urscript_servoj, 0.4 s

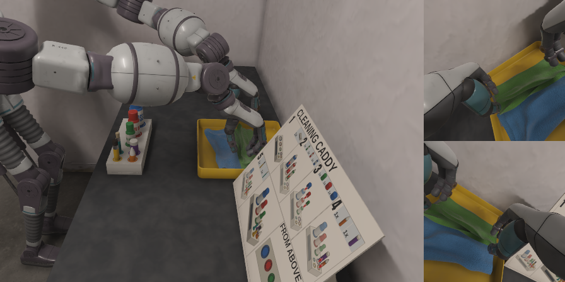R joints 79 47 -76 74 54 -48 37, 869 -363 75, -2 1 -100, 100 -2 -2, 24, tips 21 36 153, 30 80 155, 6 81 155. L joints 83 1 -81 53 36 -63 61, 886 -168 77, -2 -1 -100, -100 1 2, 23, tips 22 -36 153, 30 -80 155, 6 -80 154. Torso joints 528. Base. Camera 716 -1167 611, 6 84 -54, 100 -4 6
servoj([1.3802, 0.8282, -1.3319, 1.2900, 0.9421, -0.8361, 0.6378]) # right
rq_move(203) # right
set_thumb([0.021, 0.036, 0.153]) # right
set_index([0.030, 0.080, 0.155]) # right
set_middle([0.006, 0.081, 0.155]) # right
servoj([1.4532, 0.0098, -1.4056, 0.9326, 0.6256, -1.1035, 1.0648]) # left
rq_move(206) # left
set_thumb([0.022, -0.036, 0.153]) # left
set_index([0.030, -0.080, 0.155]) # left
set_middle([0.006, -0.080, 0.154]) # left
set_torso([0.528])
set_base([0.000, 0.000, 0.0000])

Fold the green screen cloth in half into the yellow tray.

servoj([1.3760, 0.8125, -1.3330, 1.2578, 0.9659, -0.8403, 0.6111]) # right
set_thumb([0.022, 0.036, 0.153]) # right
set_index([0.030, 0.080, 0.154]) # right
servoj([1.4451, -0.0051, -1.4005, 0.8934, 0.6371, -1.0885, 1.0429]) # left
set_thumb([0.021, -0.036, 0.153]) # left
set_index([0.030, -0.079, 0.154]) # left
set_base([0.000, 0.000, 0.0001])
